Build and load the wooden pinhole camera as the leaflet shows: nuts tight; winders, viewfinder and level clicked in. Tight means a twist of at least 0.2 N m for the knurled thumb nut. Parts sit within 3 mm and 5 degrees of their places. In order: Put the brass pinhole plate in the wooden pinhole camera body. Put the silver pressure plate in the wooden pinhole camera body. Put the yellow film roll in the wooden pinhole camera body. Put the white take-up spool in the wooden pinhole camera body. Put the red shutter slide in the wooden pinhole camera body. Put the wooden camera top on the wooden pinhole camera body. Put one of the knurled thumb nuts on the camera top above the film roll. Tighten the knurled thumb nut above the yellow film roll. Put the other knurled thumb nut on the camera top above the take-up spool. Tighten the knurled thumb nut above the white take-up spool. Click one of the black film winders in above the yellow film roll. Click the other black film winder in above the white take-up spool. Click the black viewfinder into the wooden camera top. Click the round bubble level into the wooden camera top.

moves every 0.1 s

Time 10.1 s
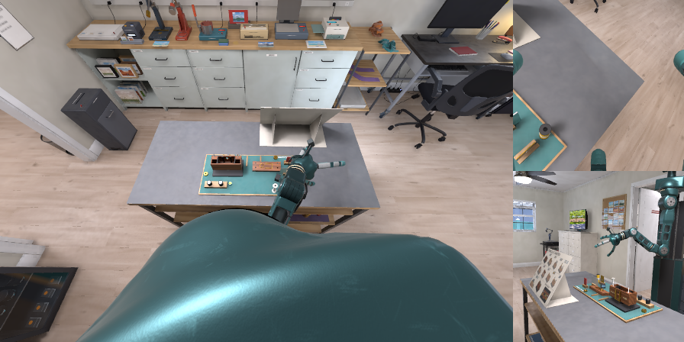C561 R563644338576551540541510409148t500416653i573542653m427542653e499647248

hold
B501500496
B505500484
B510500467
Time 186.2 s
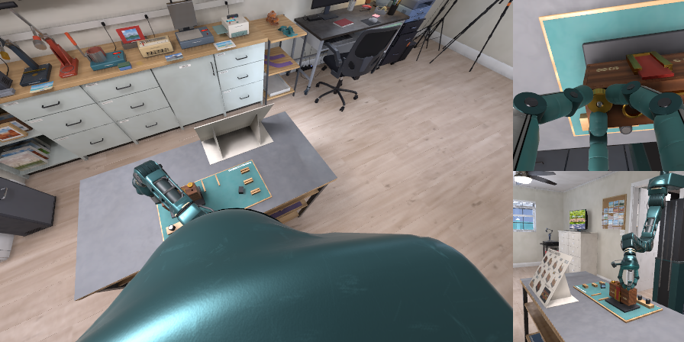C561 R395681321500600499597500475017t500485652i515508652m484509652e462633275

R501500499501523500500
R501500499501514500500
hold
hold
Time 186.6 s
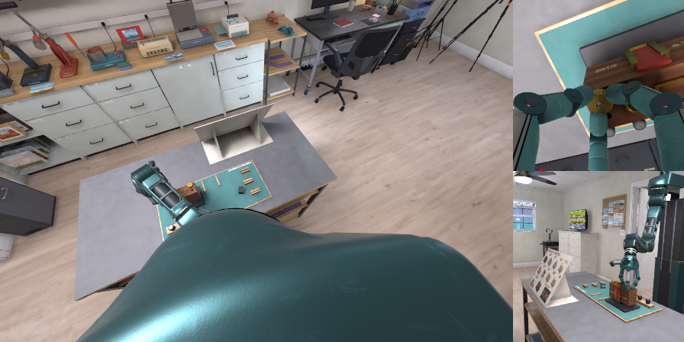C561 R395681321500600500592501461017t500485651i515509652m484510652e462634273

hold
Rt500510495i485492492m515492492
Rt500499500i499500500m501500500
Ri501500500m499500500
Rt500499500i501501500m499501500
Rt500499500i501501500m499501500
Rt500498500i502501500m498501500
Rt500497500i502501500m497502500
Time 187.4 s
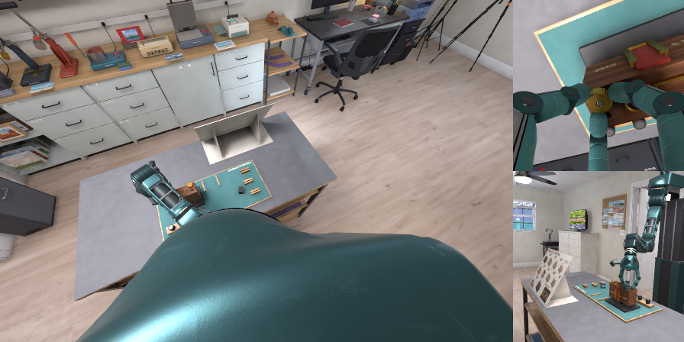C561 R395681321500600500592500460024t500481652i518510652m481511652e462634273

Rt500498499i502501500
Ri502501500
Ri502501500m498501500
hold
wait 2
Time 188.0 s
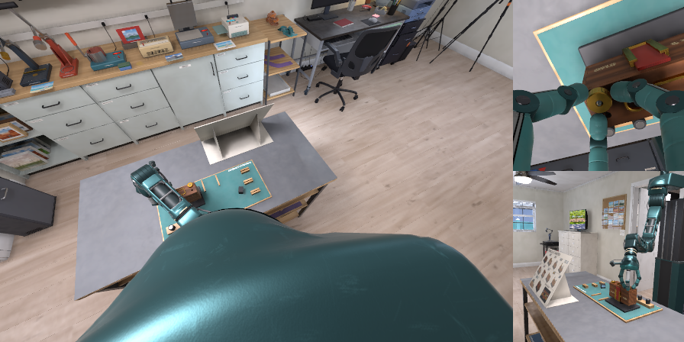C561 R395681321500600500592500460028t500480651i519511652m479512652e462634273

R501492497501498501500
R501485492503496504500t500496500i504502500m497502500
R504484478506491508500t500495501i503502501m498501501
R508488463507486510500m500500501
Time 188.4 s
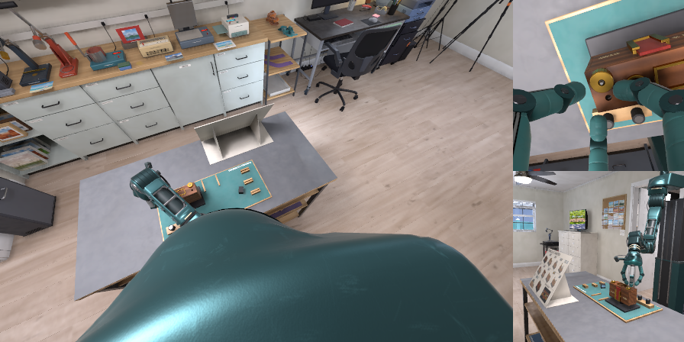C561 R396676315492600506594509468035t500476652i522513652m477514652e466637269

R511494454506484507500
R512501452503483502500
R512514456499484496500
R511526463496485492500
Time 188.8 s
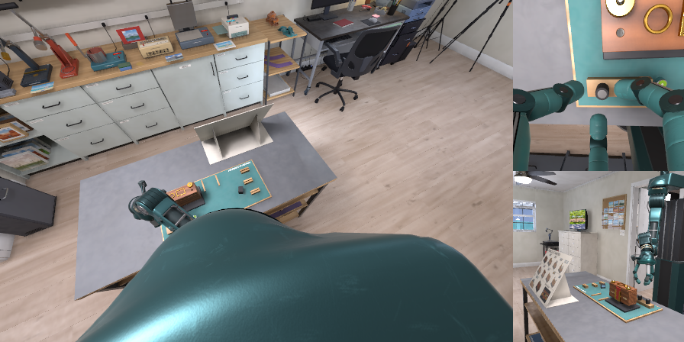C560 R400678297489599507599511491035t500475652i523513653m478513653e476643259

R508535473495488490500
R505537483495491491500
R503531492496495494500
R501522497498497498500
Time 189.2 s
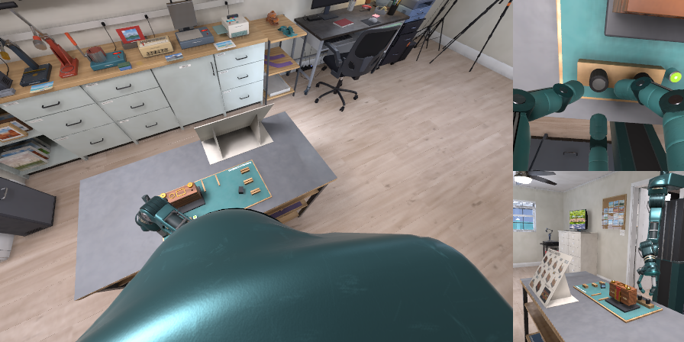C561 R403692290500600500600500502035t500475652i523513653m478513653e477644257

R501511500
R501504500500500500500
R500500500
hold
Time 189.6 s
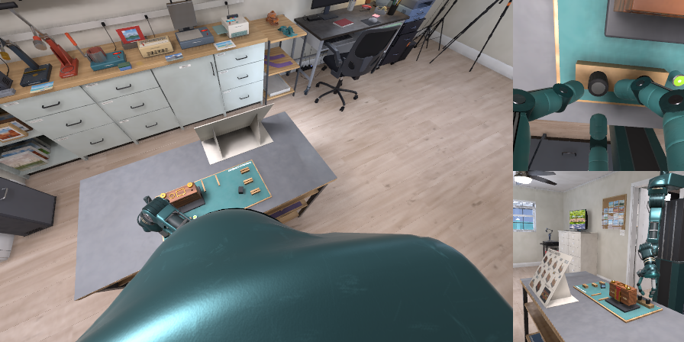C561 R403694290500600500600500503035t500475652i523513653m478513653e477644257

hold
hold
R500508500
R500516501
R500520500
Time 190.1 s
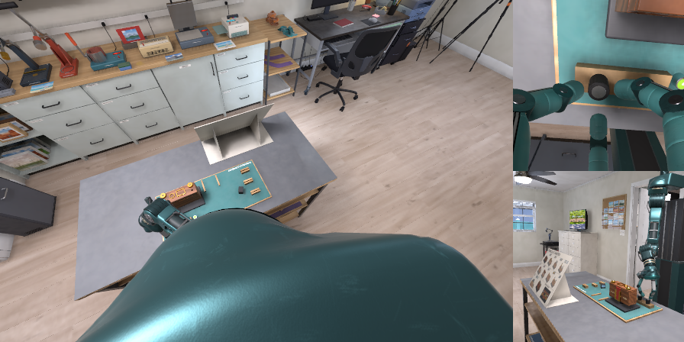C561 R403697290500600500600500502035t500475652i523513653m478513653e477644257

R500517500t500502501i497498500m503498500
R500511500t500504501i495497500m505497500
Rt500505500
Rt500506500i495497500m505497500
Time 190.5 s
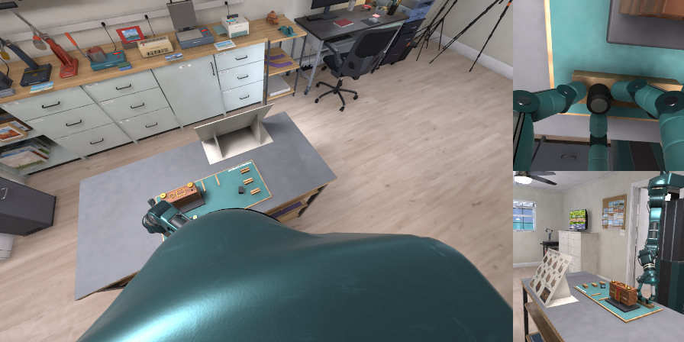C561 R403702290500600500600500502027t500478653i519511653m482511653e477644257

R500500500t500506500i495497500m505497500
Rt500505500i495497500m505497500
Rt500502499i498499499m503498499
Rt500509495i488493493m512493493
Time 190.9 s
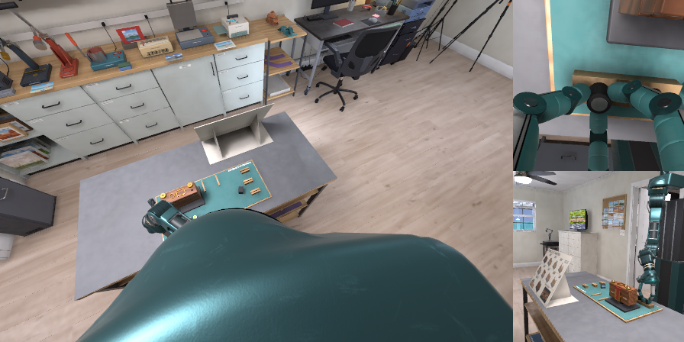C561 R403702290500600500600500502021t500482653i517510653m484509654e477644257

R500500500t500517491i479488486m522487486
R500495500t500522487i473484481m527484480
R500489500t500521488i474485482m526485481
R500487500m526485482
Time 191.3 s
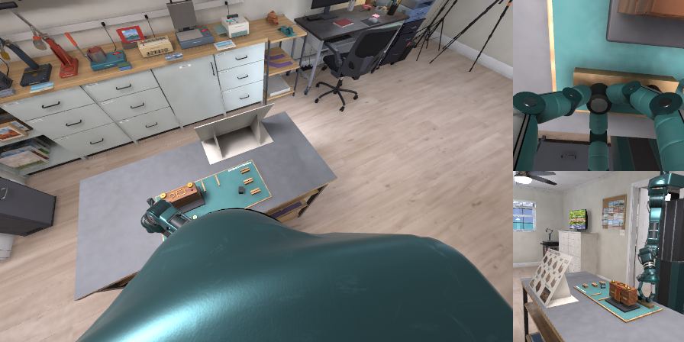C561 R403699290500600500600500502017t500483652i515509652m485508652e477644256

R500489500
R500494500
R500498500
hold
hold
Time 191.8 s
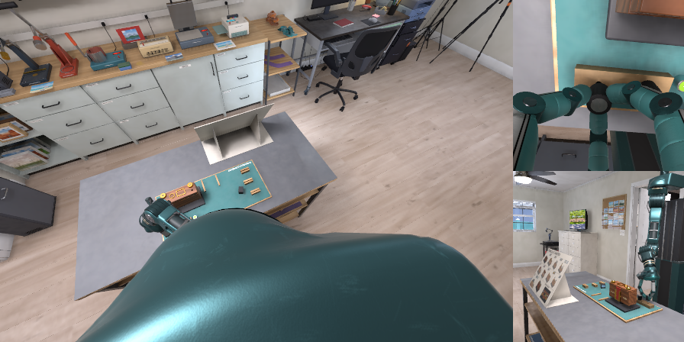C561 R403697290500600500600500502017t500483652i515509652m485508652e477644257

R501488501500500501500
R501476503502500503500
R503463508504501508500
R507457513506501512500
